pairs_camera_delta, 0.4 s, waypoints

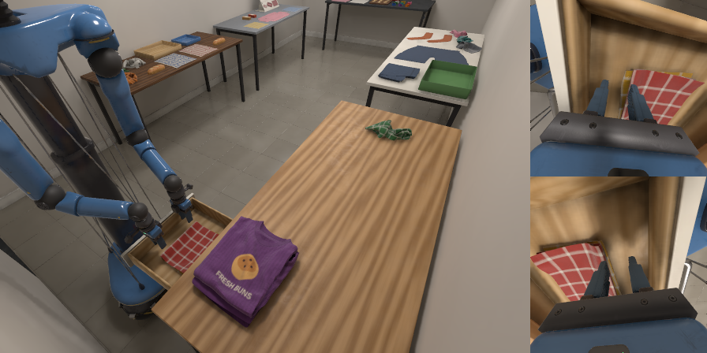R -482 306 1235, 13 73 67, -83 -29 48, 36. L -388 205 1338, 9 78 63, 83 28 -47, 36. Base. Camera 1798, -4 -73 -68

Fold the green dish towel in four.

R: position x=-6 y=-20 z=-28 rotation rx=-1.6 ry=+0.4 rz=-0.4 grip=+3 | L: position x=+1 y=-27 z=-19 rotation rx=+0.1 ry=+1.2 rz=-1.2 grip=+3 | base forward=+0 left=+0 turn_left=+0.0
